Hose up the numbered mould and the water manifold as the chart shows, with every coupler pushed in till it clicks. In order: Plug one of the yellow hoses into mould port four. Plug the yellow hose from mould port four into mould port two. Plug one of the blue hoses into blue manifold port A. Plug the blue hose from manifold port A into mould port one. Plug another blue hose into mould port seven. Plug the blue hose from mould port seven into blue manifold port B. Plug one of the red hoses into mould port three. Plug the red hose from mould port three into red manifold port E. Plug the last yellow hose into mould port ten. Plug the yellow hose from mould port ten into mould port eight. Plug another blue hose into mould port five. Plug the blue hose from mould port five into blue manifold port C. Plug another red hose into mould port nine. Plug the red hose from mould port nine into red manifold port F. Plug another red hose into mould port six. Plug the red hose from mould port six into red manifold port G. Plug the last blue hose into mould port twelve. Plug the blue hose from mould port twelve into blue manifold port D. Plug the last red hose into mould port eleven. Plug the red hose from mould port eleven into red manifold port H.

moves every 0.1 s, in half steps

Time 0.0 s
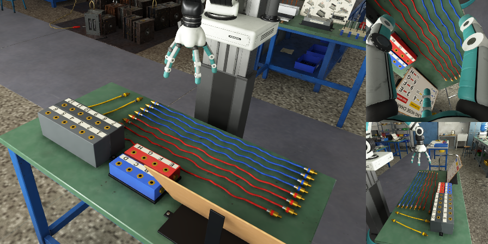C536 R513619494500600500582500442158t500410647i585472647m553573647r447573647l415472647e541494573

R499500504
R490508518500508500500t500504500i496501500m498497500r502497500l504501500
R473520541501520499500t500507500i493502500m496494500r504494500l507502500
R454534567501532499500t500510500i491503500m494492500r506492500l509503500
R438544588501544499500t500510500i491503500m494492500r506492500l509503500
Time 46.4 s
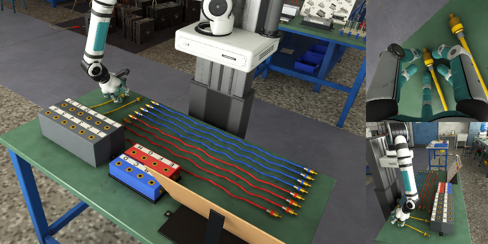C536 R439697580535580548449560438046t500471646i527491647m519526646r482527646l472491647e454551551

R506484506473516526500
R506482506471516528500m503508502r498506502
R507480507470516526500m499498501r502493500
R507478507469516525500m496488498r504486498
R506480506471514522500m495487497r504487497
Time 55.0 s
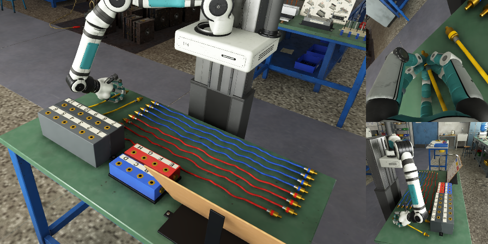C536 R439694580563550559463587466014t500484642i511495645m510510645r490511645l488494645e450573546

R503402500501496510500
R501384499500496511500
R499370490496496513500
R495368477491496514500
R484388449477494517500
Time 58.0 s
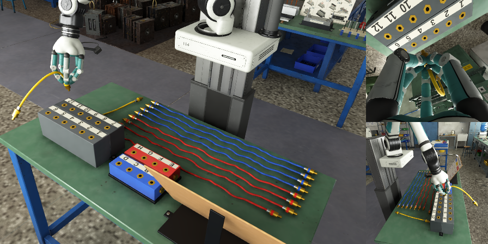C536 R407638497489594466456465417013t500485642i511494646m510509646r490510646l489494646e485507537

Ri485507491l515508491
hold
Rt500502499m489489491
hold
hold
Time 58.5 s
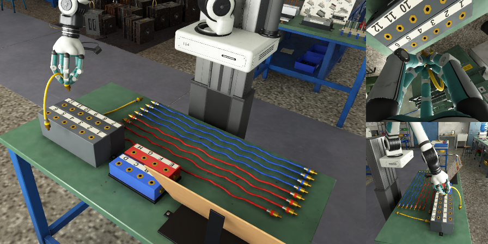C536 R407639497489594467456465417012t500485642i511494646m510510646r490510646l489494647e485507537

hold
hold
hold
hold
hold
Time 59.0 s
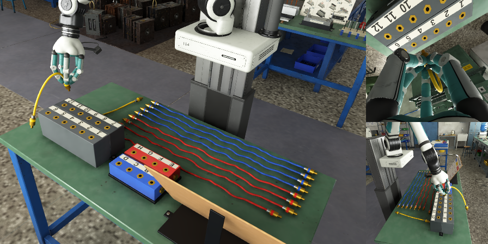C536 R407639497489594466456465417012t500486642i511494646m510510646r490510646l489494647e485507537

hold
hold
hold
hold
hold
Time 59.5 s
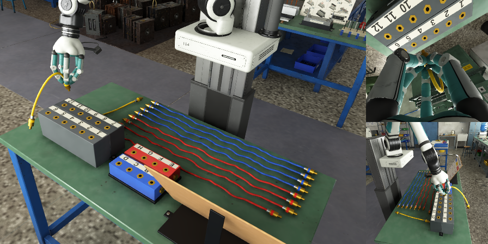C536 R407639497489594467456465417012t500486642i511494646m510510646r490510646l489494647e485507537

hold
hold
hold
R493506473490498510500
R485518447481496518500
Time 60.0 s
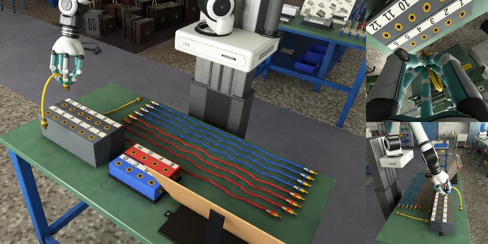C536 R406639495486592464457462418012t500486642i511494646m510510646r490510646l489494647e485508537

R487552452484496518500
R491580470488498514500
R496584487
R500568500
R503538503
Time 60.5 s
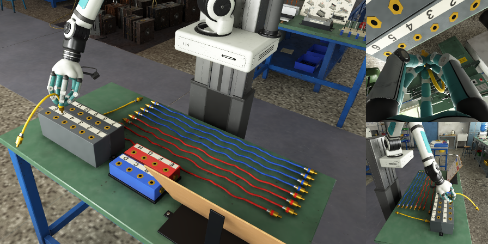C536 R403656487479587456463451421012t500486642i511494646m510509646r490510646l489494647e475518532

R503512503499500501500
hold
hold
hold
hold
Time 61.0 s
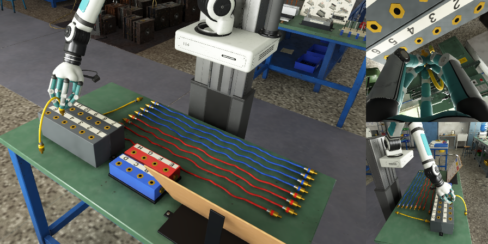C536 R403658487479587455463451421012t500486642i511494646m510509646r490510646l489494647e474519532

hold
hold
hold
hold
hold
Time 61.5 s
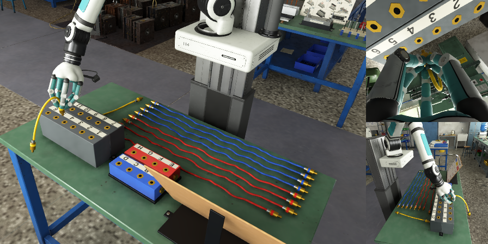C536 R403658487479587455463451421012t500486642i511494646m510509646r490510646l489494647e474519532

hold
hold
hold
hold
hold
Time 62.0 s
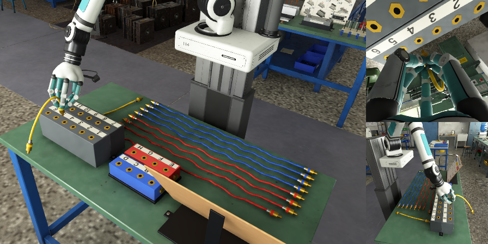C536 R403658487479587455463451421012t500486642i511494646m510509646r490510646l489494647e474519532

hold
hold
hold
hold
hold
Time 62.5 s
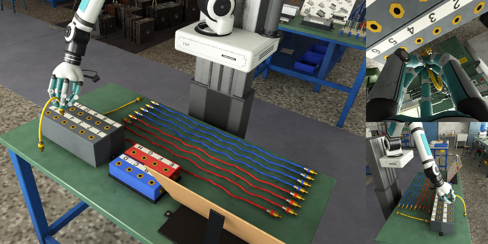C536 R403658487479587455463451421012t500486642i511494646m510509646r490510646l489494647e474519532

hold
hold
R504510501
R504520504
R504526504
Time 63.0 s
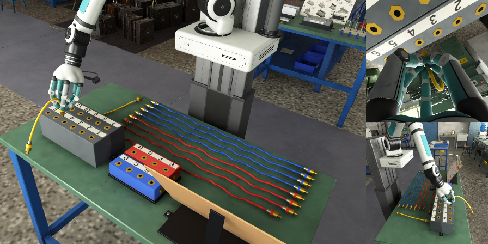C536 R403660487479587455463451421012t500486642i511494646m510509646r490510646l489494647e473521532

R504526504499500501500
R503520503
R503514503
R504512501
R504510501
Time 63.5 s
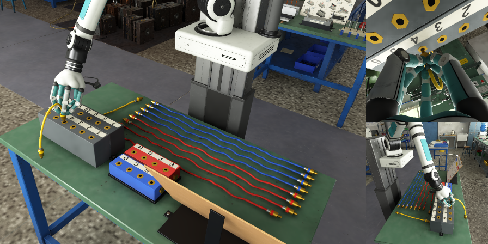C536 R403665488478587455463450422012t500486642i511494646m510509646r490510646l489494647e470524532

R503510500
R504512501
R504508501
hold
hold
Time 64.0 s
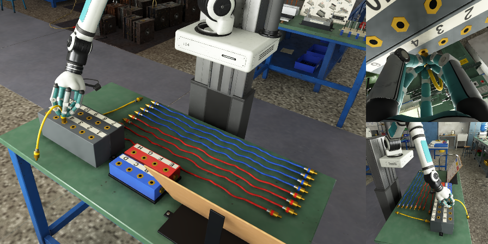C536 R403667488478587455463450422012t500486642i511495646m510510646r490510646l489494647e469525531

hold
hold
hold
hold
hold
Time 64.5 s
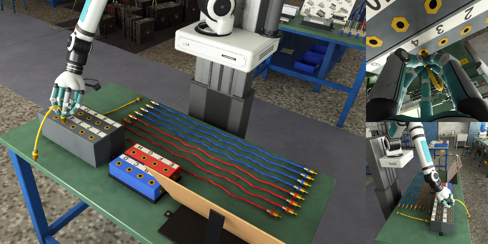C536 R403667488478587455463450422012t500486642i511495646m510510646r490510646l489494647e469525531

hold
hold
hold
hold
hold
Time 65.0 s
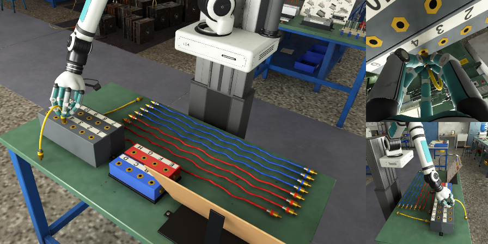C536 R403667488478587455463450422012t500486642i511495646m510510646r490510646l489494647e469525531

hold
hold
hold
hold
hold
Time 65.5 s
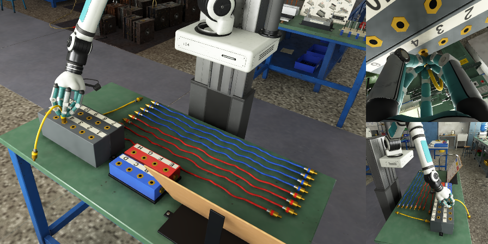C536 R403667488478587455463450422012t500486642i511495646m510510646r490510646l489494647e469525531

hold
hold
hold
Rt500505498i481508487m487485488r514486488l519509487
R504506501497500500500t500513492i470512476m480476477r520476477l530513475
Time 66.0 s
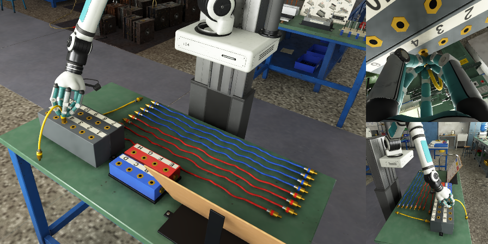C536 R403667488478587455463450422012t500486642i511495646m510510646r490510646l489494647e469525531

R504510501t500518487i464514466m476470467r525471467l537515465
R504514501t500517488i463514466m475470467r525470467
R503516500r525471467
R503520500
R503524500
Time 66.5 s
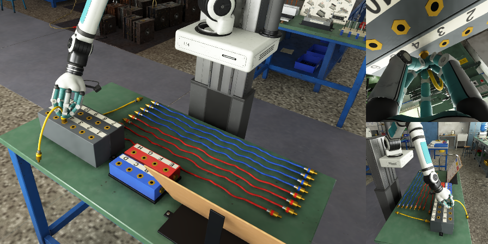C536 R403669488478586454463449422006t500492639i510495646m509508645r490508645l490494646e468527531

R503526500
hold
hold
hold
hold
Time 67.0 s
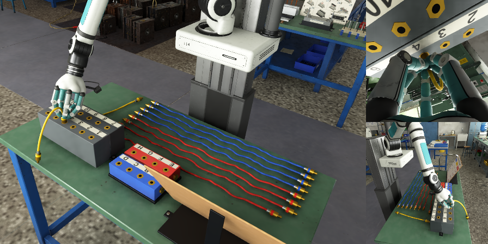C536 R403669488478586454464449422006t500492639i510495646m510508645r490508645l490494646e468527531

hold
hold
hold
hold
hold
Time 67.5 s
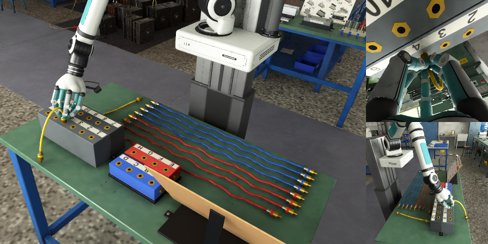C536 R403669488478586454464449422006t500492639i510495646m510508645r490508645l490494646e468527531

hold
R503514500
R503508500
R503504500
R503500500
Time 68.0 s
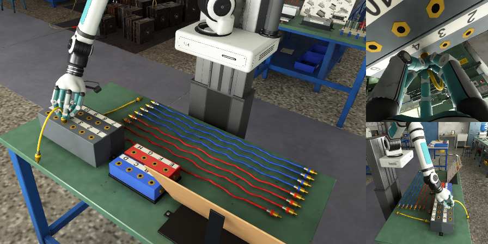C536 R403669488478586454463449422006t500492639i510495646m510508645r490508645l490494646e468527531

R503498500
R503496500
Ri463514465l537516465
hold
hold
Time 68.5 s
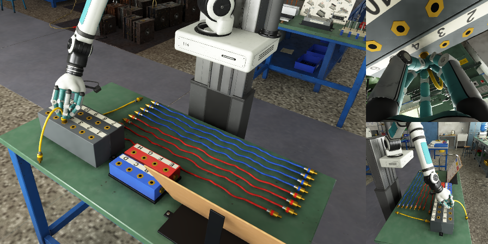C536 R403669487478586454463449422006t500492639i510494646m510506645r489506645l490494646e468527531

hold
hold
hold
hold
hold
